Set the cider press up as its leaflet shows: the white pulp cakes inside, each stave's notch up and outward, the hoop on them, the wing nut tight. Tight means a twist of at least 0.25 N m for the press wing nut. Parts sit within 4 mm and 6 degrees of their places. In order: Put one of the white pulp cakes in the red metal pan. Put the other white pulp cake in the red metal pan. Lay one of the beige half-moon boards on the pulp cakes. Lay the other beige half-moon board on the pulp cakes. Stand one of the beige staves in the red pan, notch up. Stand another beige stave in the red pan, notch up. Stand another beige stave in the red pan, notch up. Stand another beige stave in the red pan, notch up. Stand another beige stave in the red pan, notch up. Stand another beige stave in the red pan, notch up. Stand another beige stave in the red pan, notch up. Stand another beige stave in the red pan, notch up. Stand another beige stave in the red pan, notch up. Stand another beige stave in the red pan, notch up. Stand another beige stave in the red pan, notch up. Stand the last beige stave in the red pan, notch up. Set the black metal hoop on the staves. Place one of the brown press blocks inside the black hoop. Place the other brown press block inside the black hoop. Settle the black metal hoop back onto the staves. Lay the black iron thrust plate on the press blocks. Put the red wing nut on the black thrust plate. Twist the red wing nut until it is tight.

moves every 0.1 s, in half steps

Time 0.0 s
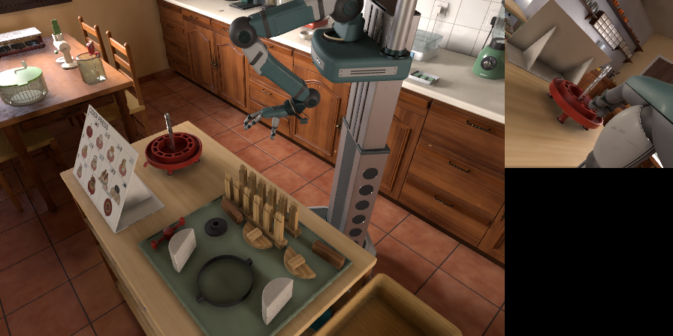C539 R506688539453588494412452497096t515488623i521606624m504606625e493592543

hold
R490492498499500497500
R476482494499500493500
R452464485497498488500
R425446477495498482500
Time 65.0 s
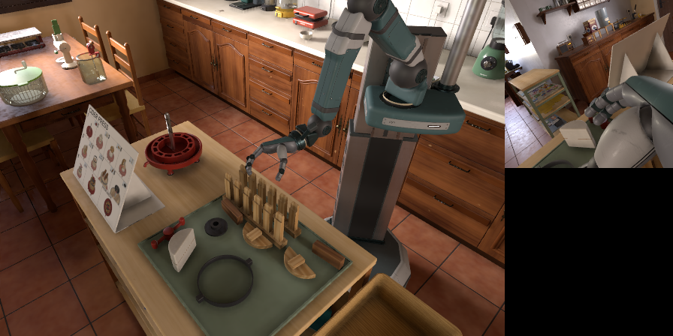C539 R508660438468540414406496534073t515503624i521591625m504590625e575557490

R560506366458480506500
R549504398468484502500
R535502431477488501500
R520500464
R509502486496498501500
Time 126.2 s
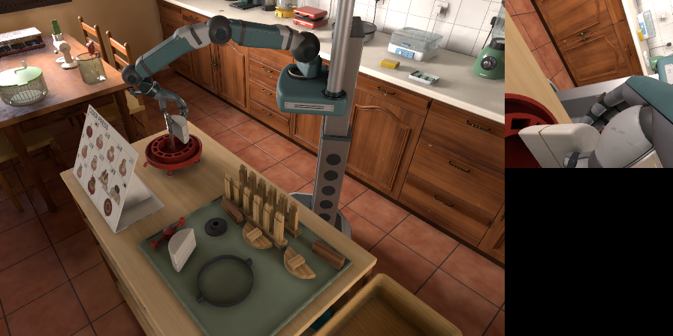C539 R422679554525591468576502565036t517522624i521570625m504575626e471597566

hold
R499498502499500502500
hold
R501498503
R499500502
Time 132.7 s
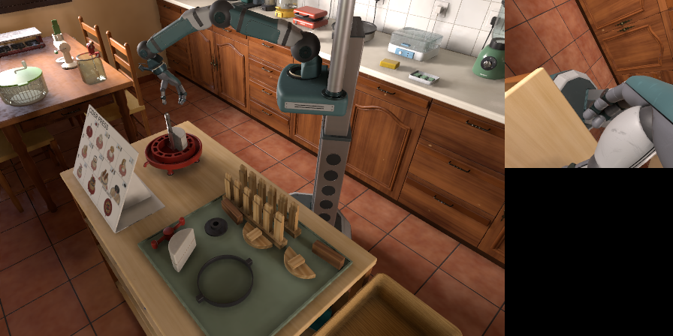C539 R410682600495587451577535554062t515509625i521585625m504585626e472590593

R513500643497510528500
R520500642499510527500
R530500640503510529500
R537500639506510528500
R544500639507508526500
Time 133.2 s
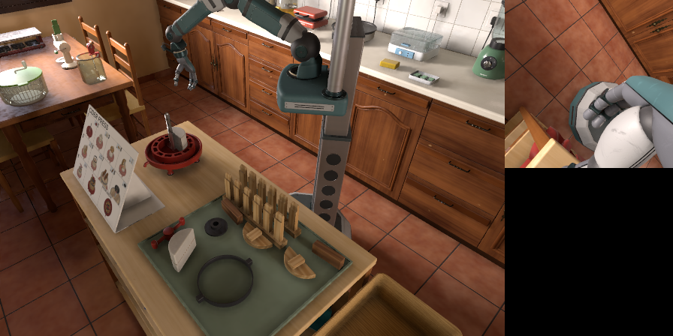C539 R417682641469583453570553548062t515509625i521585625m504585626e484578613

R552500636509508525500
R561500634512508524500
R570500632515508524500
R579500630517508523500
R585500626518510521500
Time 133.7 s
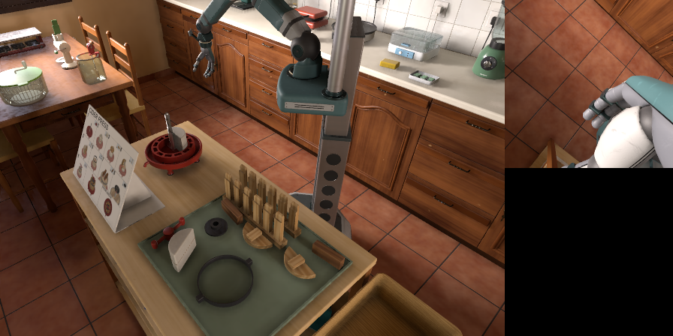C539 R436682678448579467561561551062t515509625i521585625m504585626e499571628

R594502622520510517500
R602502619521508516500
R612502613525508513500
R618500610526508511500
R627500603527508510500
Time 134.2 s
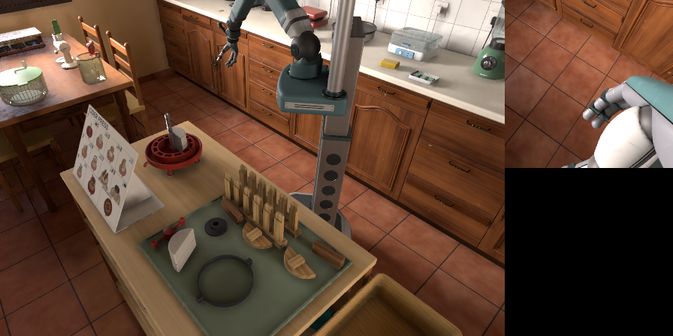C539 R464682710437576488557556560062t515509625i521585625m504585626e515567639

R633502595528510506500
R639502589529510504500
R642500582529510502500
R649500574529510497500
R655502566530510495500
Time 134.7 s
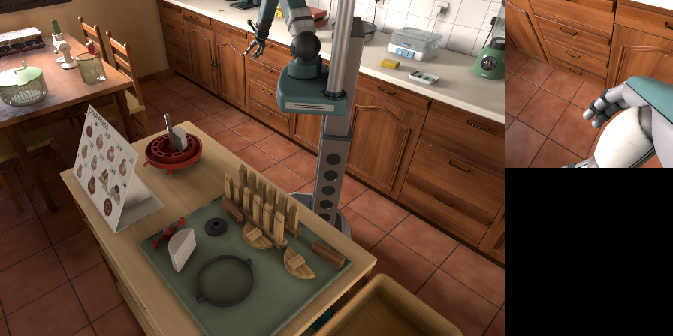C539 R498682731435575512561542567062t515509625i521585625m504585626e533566646

R660502557531512494500
R663502547530512491500
R666502538529514488500
R666502529528514485500
R662502520525514484500
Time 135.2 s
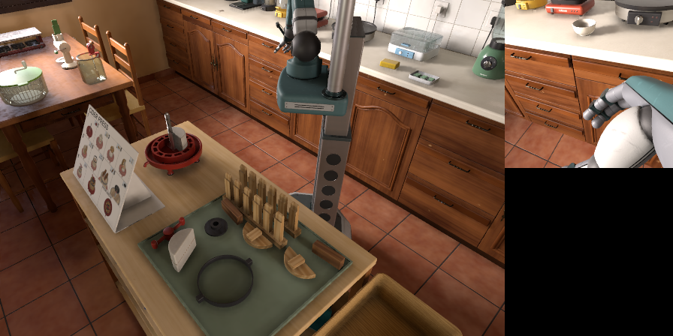C539 R546682745447574542573514567062t515509625i521585625m504585626e552568651

R649502513522514484500
R614502506518510487500
R579504501512508490500
R541502499
hold
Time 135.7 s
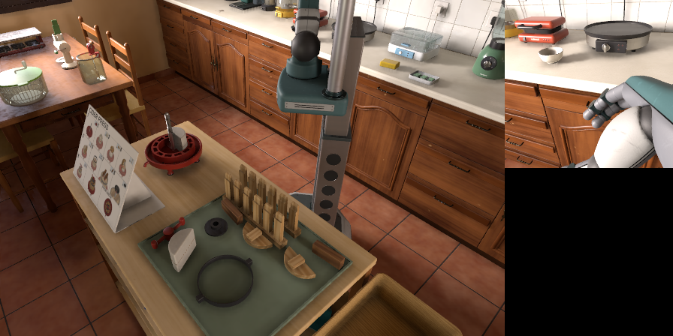C539 R568682746457573553578501562062t515509625i521585625m504585626e563571652

R503500499501500498500
hold
hold
hold
B498500504
R499500502 B496500511
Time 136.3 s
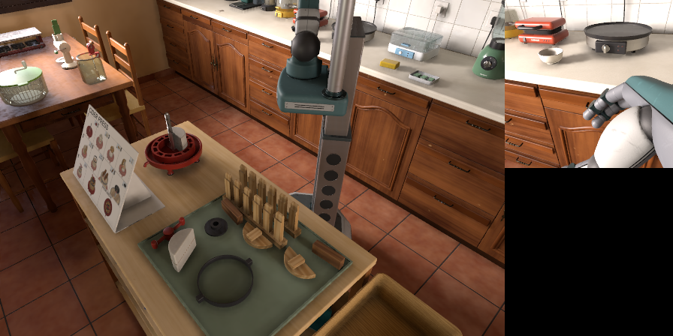C539 R568682746457573553578500563062t515509625i521585625m504585626e563571652

B493500520
B489500528
R498500499 B486500535
B484499542
R498500499500500500500 B481499549
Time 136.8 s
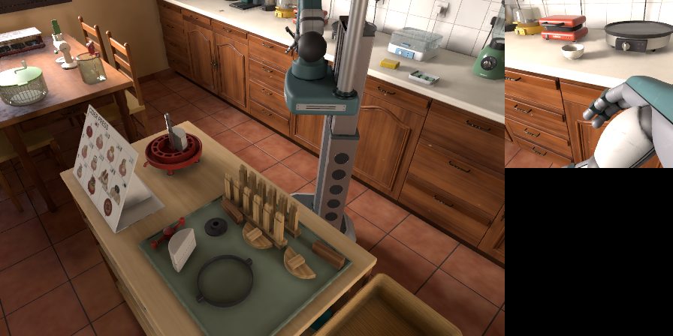C539 R555682745451573548570500571062t515509625i521585625m504585626e561571650

B478499554
B476499560
B474498566
B472498571
R497500500 B471498573
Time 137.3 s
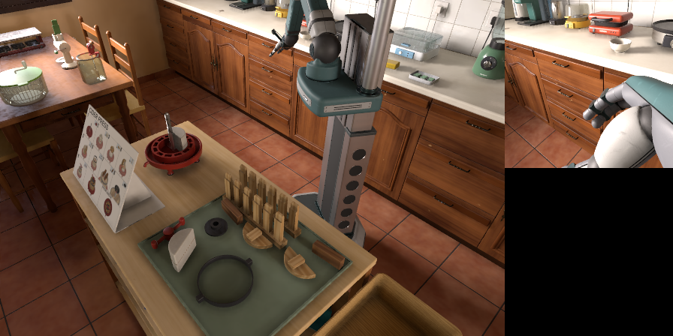C539 R530682736441573535551500586062t515509625i521585625m504585626e558571646

B470498575
B469498579
B468497581
B467497583
B468497580
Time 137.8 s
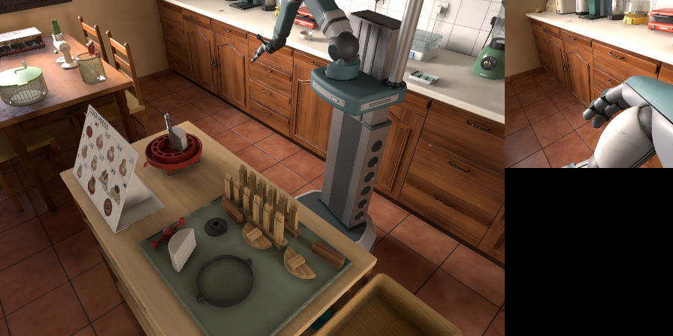C539 R501682717433573515523500597062t515509625i521585625m504585626e555571640

B468497579
B468497579
B469498576
B471498573
B473498571
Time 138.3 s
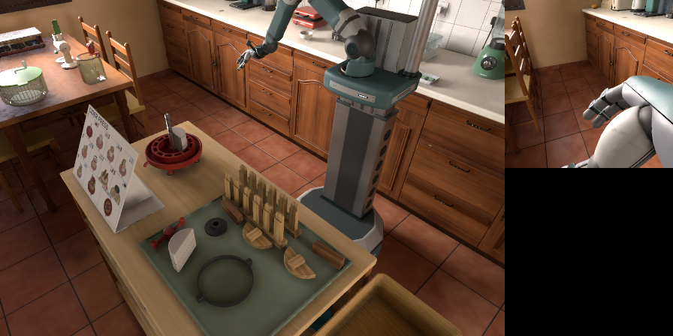C539 R481682692432573495493500600062t515509625i521585625m504585626e555571633

B474498567
R500500500 B476498560
B478498554
R500500500 B480498548
B483499542
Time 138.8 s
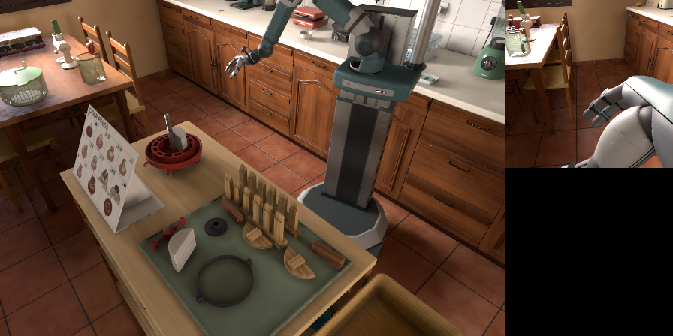C539 R471682668435573480470500596062t515509625i521585625m504585626e557571628

B486499535
R500500500 B489499529
B492499522
R500500500 B495499514
R500500502 B499499507
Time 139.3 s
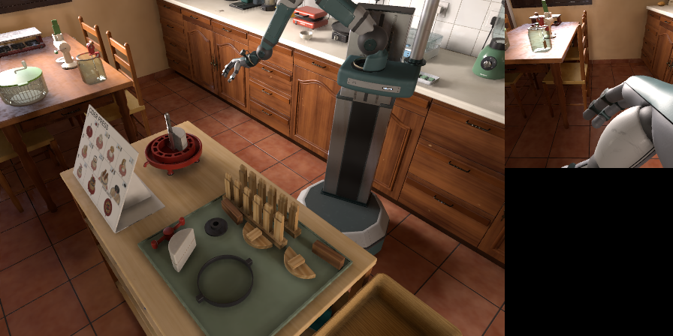C539 R469682658437573474462500592062t515509625i521585625m504585626e557571627

B505499507
B513499517
B523500530
R499500494 B532501544
B540501554
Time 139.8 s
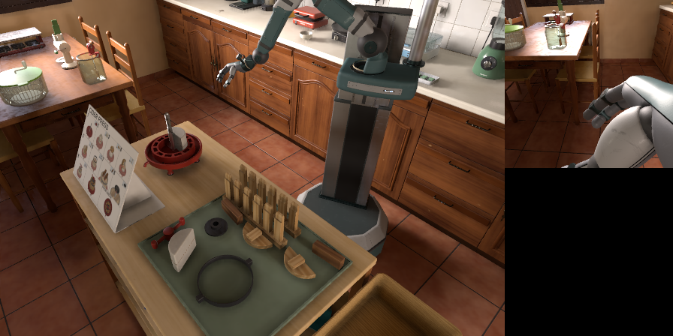C539 R462682639439573469455500589062t515509625i521585625m504585626e553571613

B547502562
R501498498 B553503570
B558504577
B562505580
R500500500 B565506582
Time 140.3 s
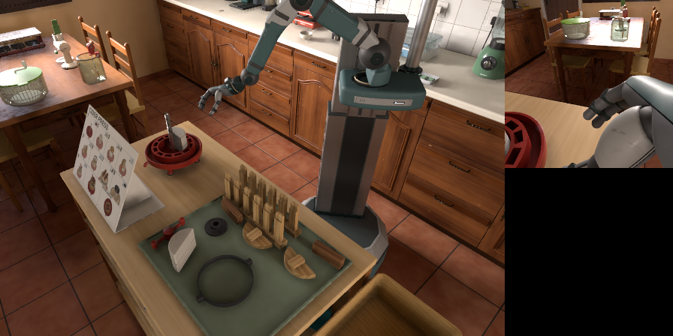C539 R449682569448573455434500576062t515509625i521585625m504585626e544571567

B566506582
B565506580
B564506577
B561506573
B557505566
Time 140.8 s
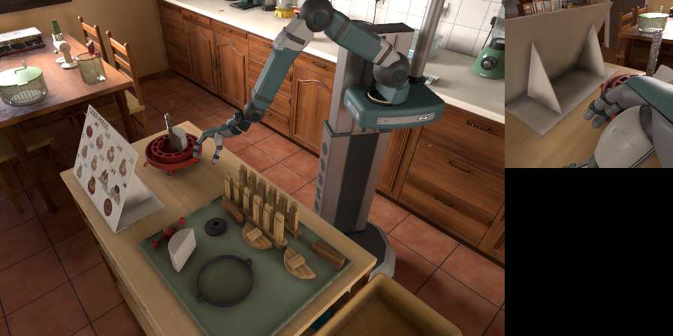C539 R458682484464573442415500552062t515509625i521585625m504585626e549571511

B551504558
B545504550
R501498502 B536503541
B528502529
R501500504 B519502519
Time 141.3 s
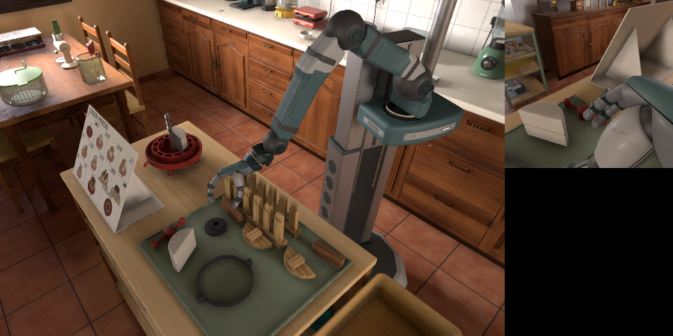C539 R475682436475573436407500537062t515509625i521585625m504585626e561571477

R499500503 B510502510
R499500503
hold
hold
R501500497
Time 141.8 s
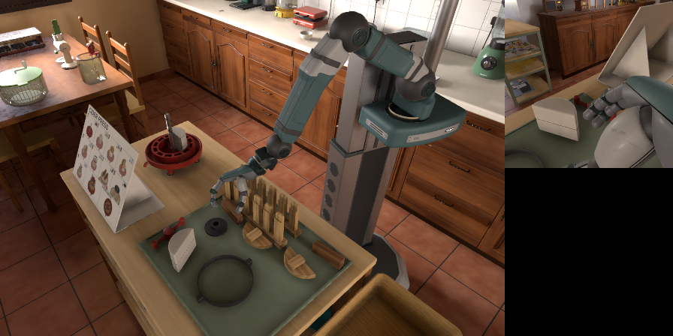C539 R478682431476573436406500535062t515509625i521585625m504585626e562571474

hold
hold
hold
R497500499 B500500500
R482506494
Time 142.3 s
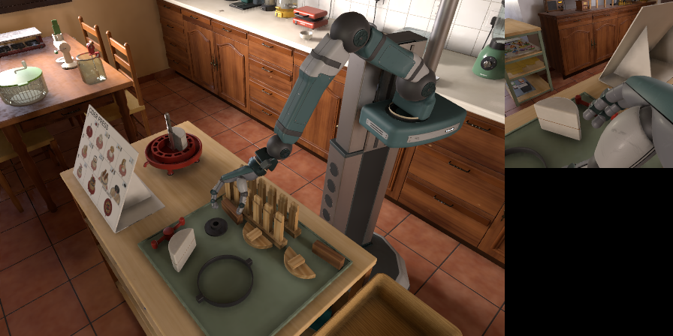C539 R478682430476573436406500535062t515509625i521585625m504585626e562571474

R459512487
R428522478
R402530473500502500500
R391532470
R393530474
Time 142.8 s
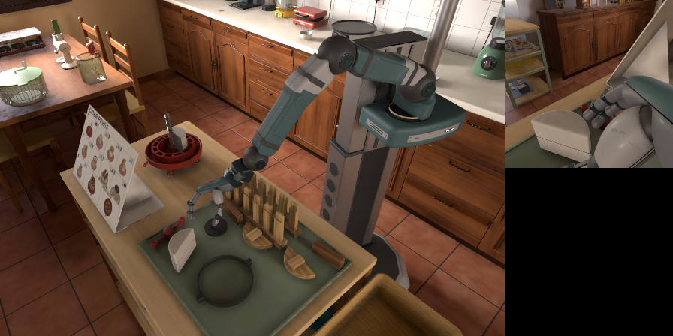C539 R458689423476573436406500535062t515509625i521585625m504585626e554588471

R417522482
R445514491498502501500
R471506499
hold
hold
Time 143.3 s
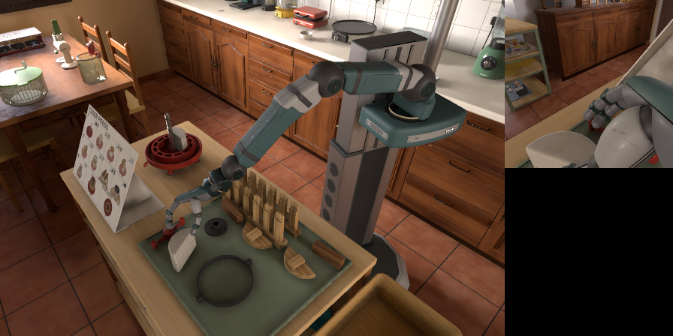C539 R445692420476573436407500536062t515509625i521585625m504585626e550601470

hold
hold
hold
R498516501
R498530501
R498538501
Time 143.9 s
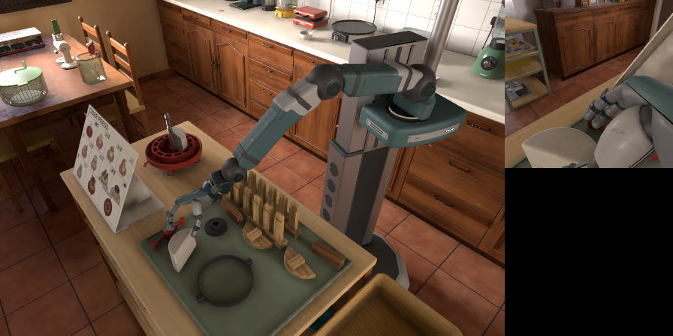C539 R444695420475573436407500536062t515509625i521585625m504585626e549604470

R500536500
R501522502
hold
hold
Rt500506500i500495500m500495500
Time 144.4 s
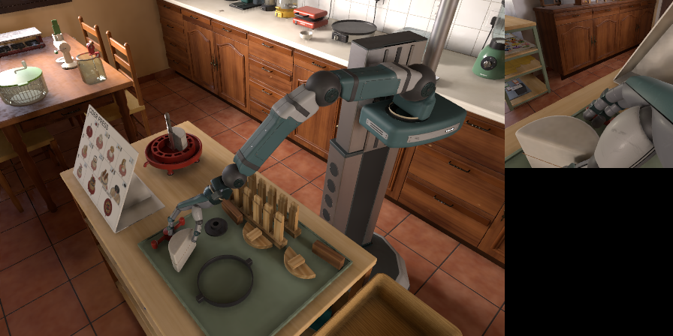C539 R444700420475573436407500536062t515509625i521585625m504585626e548608470

hold
Rt500506500i500495500m500495500
Rt500504500i500495500m500494500
Rt500504500i500495500m500494500
Rt500504500i500495500m500494500
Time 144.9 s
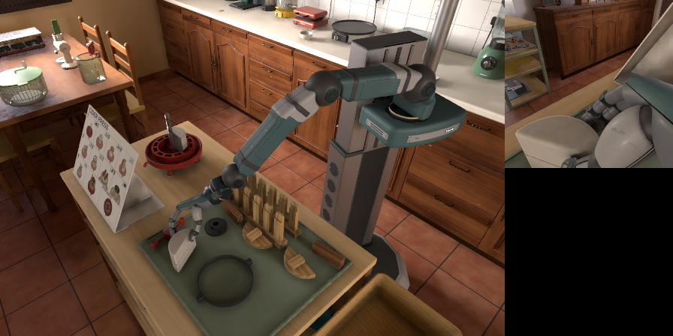C539 R444700420475573436407500536045t515517625i521577625m504575626e548608470

Rt500504500i500495500m500494500
Rt500504500i500498500m500494500
Rt500505500i500500499m500494500
Rt500501500i500499500m500499500
Rt500510498i500492499m500496498
Rt501520495i499485497m500493497
Rt502528492i499481495m500490496
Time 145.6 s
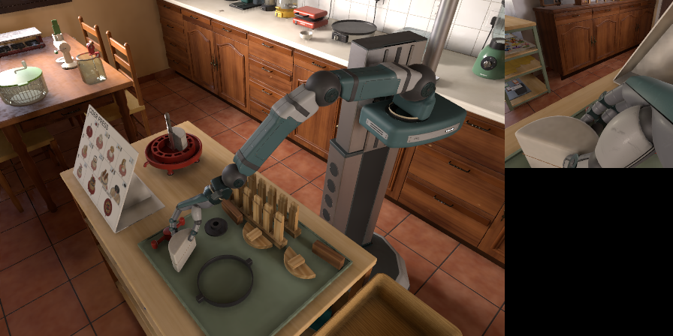C539 R444700420475573436407500536036t515521624i521574625m504570625e548608470

hold
Rt502527492i500481495m500489496
hold
hold
R502490499
R502476496
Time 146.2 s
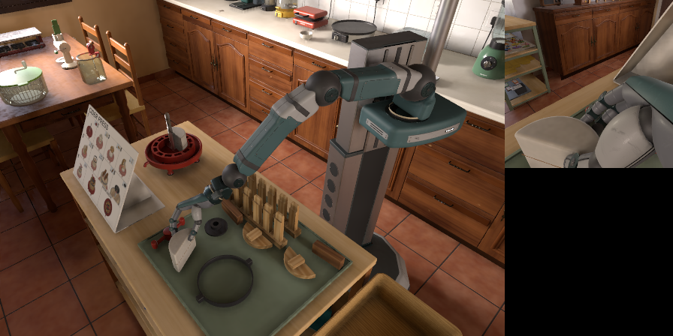C539 R444700420475573436407500537035t515521624i521573625m504569625e548607470

R509458492500498500500
R523446484500496500500
R551442465500492500500
R579448445500488500500
R601454432500484500500
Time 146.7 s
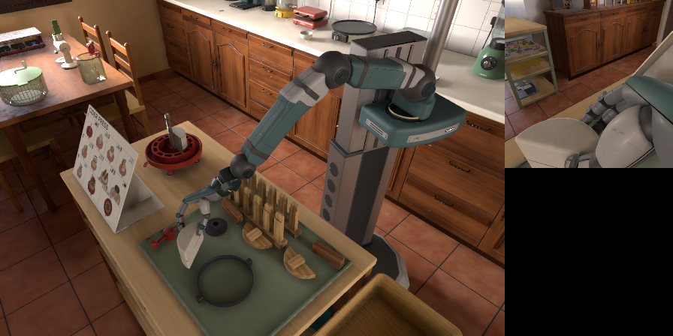C539 R455687413479573435405500531035t514521624i521573625m503569625e554592467

R614458426500482500500
R623458428500482500500
R626458433499482498500t505528492
R627458440499482498500
R627460444500480500500
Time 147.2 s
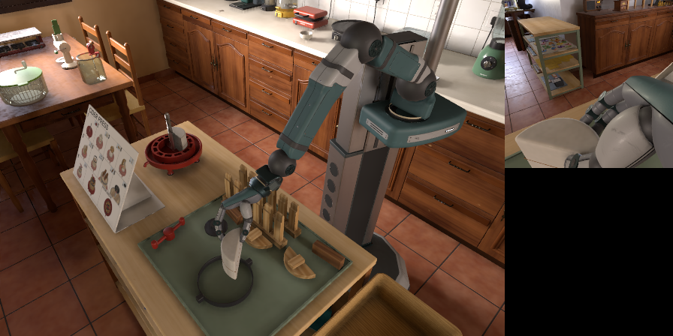C539 R487676396489573432401500515035t514521624i521573625m503569625e568572461

R627460451500480500500
R627460458499482498500
R628458465499482498500
R626458468500480500500
R619462477502482499500
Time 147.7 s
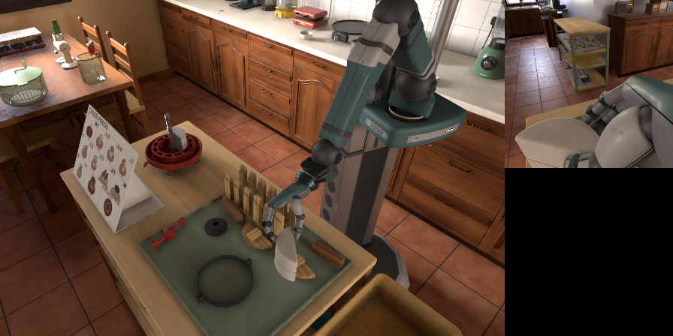C539 R520665387501573432400499498035t515521624i521573625m503569625e585557461

R609466483501484497500
R583472487499488498500
R557482489499492498500
R531490493500494500500
R511496496
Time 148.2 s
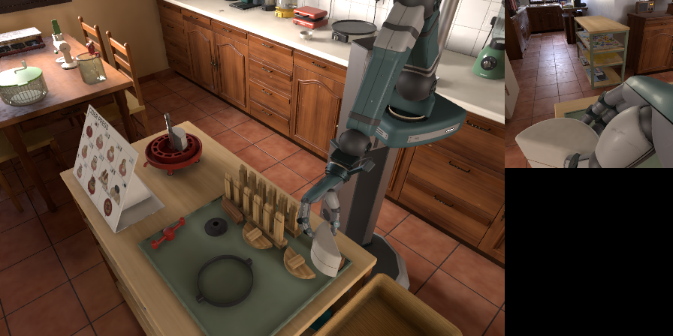C539 R539659385508573432401500488035t515521624i521573625m503569625e595550463

hold
R503500498499500498500
hold
hold
hold
hold
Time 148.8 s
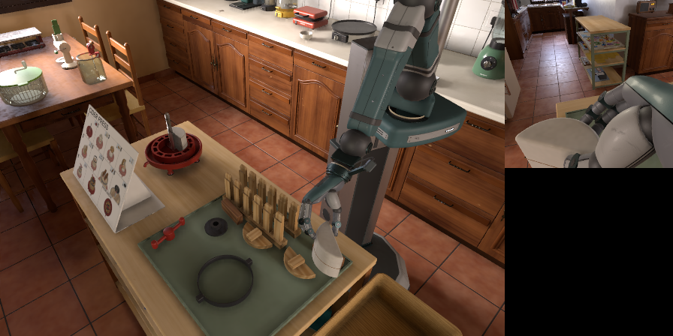C539 R540659385508573432401500488035t515521624i521573625m503569625e595550463

B498500501
B494500503
B487500506
B479500511
R499496503 B472500515
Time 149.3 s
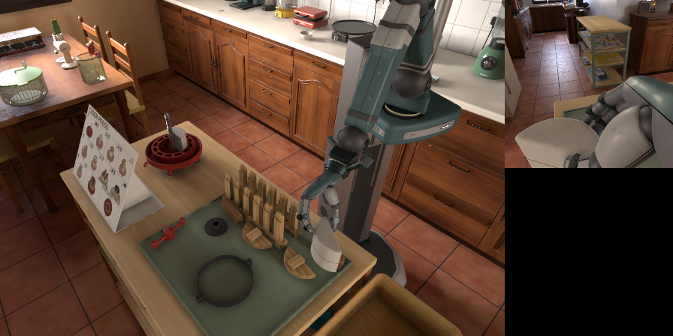C539 R540659390510573433401500486035t515521624i521573625m503569625e594550468

B466499519
B460499521
R503498501 B454499522
B449499524
B444498527
